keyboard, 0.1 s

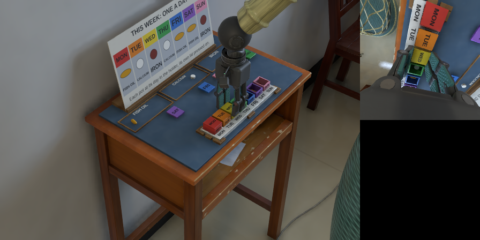R 129 1075 1280, 0 100 0, -78 0 63, 39. Camera 1929, -1 66 75, 100 1 0

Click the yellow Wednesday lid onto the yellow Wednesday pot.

> z10
